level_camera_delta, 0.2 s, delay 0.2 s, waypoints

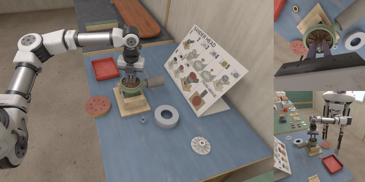R -13 567 608, -1 100 0, 99 1 -15, 22. Base. Camera 1512, 2 73 69, 100 -3 0

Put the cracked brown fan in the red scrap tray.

R500471500500500500478 B500500500
